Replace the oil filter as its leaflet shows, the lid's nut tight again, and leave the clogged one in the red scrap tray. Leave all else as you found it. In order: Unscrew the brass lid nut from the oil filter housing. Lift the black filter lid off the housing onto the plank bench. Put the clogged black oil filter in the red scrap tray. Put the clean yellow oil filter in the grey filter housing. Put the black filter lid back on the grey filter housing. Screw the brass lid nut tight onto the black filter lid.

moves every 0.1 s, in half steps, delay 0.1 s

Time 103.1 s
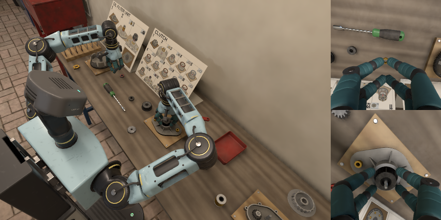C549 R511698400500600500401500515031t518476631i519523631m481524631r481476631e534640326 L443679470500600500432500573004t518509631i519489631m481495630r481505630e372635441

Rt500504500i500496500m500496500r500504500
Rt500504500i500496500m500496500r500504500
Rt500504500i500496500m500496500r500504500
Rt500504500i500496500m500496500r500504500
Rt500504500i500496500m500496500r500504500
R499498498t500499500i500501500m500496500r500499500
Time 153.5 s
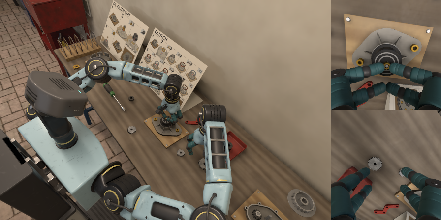C549 R543679350500600500401500514055t518464631i519535631m481535631r481465631e534643277 L515697403499600500430500572006t519512609i519490609m481494609r481507609e439637414

L501498496499536498500i500505497
L503498491500564500500
L504500486500596500500
L503502482500622500500t500498499i500504498
L501502479500636500500m500503498r500497498
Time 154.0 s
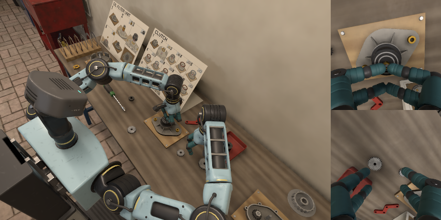C549 R543679350500600500401500514055t518464631i519535631m481535631r481465631e534643277 L516697401499600500472500596001t519509608i519492608m481494608r481507608e440639414

L497502478499642498500t500497499i500505497m500504497r500496497
L491502478499644498500
L487502479499646498500t500497498i500506496m500505496r500495496e495504510
L484502482500646500500
L480502485500646500500t500496498i500508495m500506496r500494496
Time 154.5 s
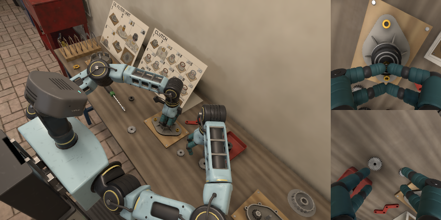C549 R543679350500600500401500514055t518464631i519535631m481535631r481465631e534643277 L515697396500600500568500574001t519509608i519492608m481494607r481506607e440641415

L477502488500646500500
L475502494500646500500t500495497i500509494m500507495r500493495
L474502498500644500500
L473502502498644501500i500510493m500508494r500492494
L475502508498644501500
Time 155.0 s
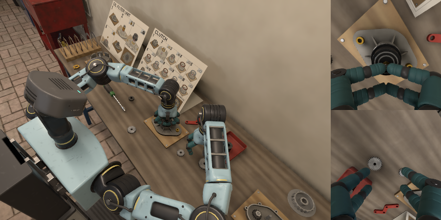C549 R543679350500600500401500514055t518464631i519535631m481535631r481465631e534643277 L510697395500600500598500479001t519509608i519492608m481495607r481506607e437642420

L477502512498646501500t500494496i500511492m500509493r500491493
L480502517500646500500
L483502520501646502500i500512491m500510493r500490493
L488500523501646502500
L493500523501646502500
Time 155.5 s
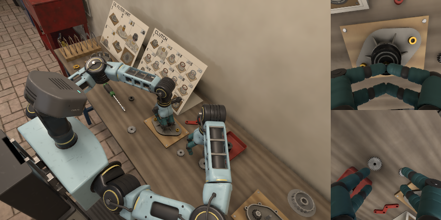C549 R543679350500600500401500514055t518464631i519535631m481535631r481465631e534643277 L506697398500600500532500405001t519509608i519492608m481495607r481506607e435646425

L497502524500646500500
L503502522500644500500
L507502521500644500500
L513502519501644502500
L516502516501646502500
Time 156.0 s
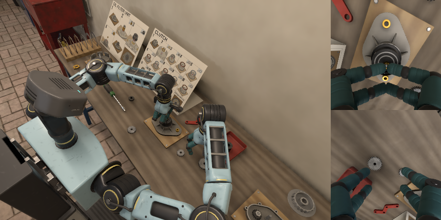C549 R543679350500600500401500514055t518464631i519535631m481535631r481465631e534643277 L508697403500600500435500424000t519509608i519492608m481495608r481506608e435649426

L516502511500638500500
L513502506500600500500
hold
hold
hold
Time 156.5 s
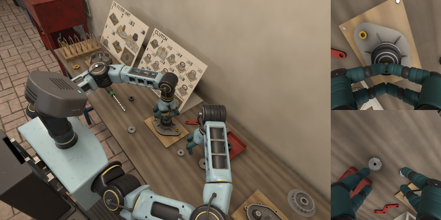C549 R543679350500600500401500514055t518464631i519535631m481535631r481465631e534643277 L510697404500600500402500479000t519509608i519492608m481495608r481506608e437651425

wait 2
Lt500496497i500506495m500505496r500495496
L496502499500494500500t500500501i500499500m500500499r500500501
L491502497500468500500t500502500i500498500m500498500r500502500
L485500494500434500500t500505500i500495500m500496500r500504500e493488504
L482500491500396500500t500506500i500495500m500496499r500505499
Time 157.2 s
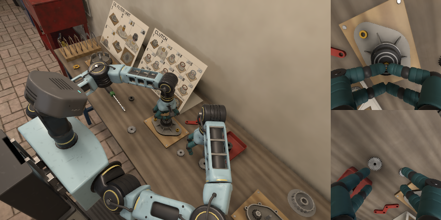C549 R543679350500600500401500514055t518464631i519535631m481535631r481465631e534643277 L509697404500600499406500465003t519511608i519491608m481493608r481508608e436650425

L481500487500368500500t500503500
L482498483500352500500i500497500m500495500r500504500
L484500478500346500500t500500501i500498501m500496501r500503501
L488498477500344500500m500496501r500503501
L494498475500344500500
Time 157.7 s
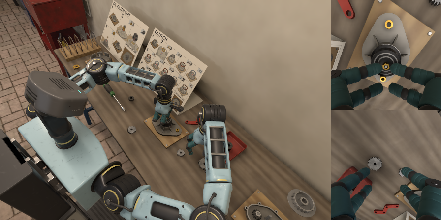C549 R543679350500600500401500514055t518464631i519535631m481535631r481465631e534643277 L507697401500600500480500402012t519514609i519486609m481487608r481513608e434647426

L500498475500344500500
L507500477500344500500
L512498479500342500500
L515500482500342500500e515482474
L517498488500344500500
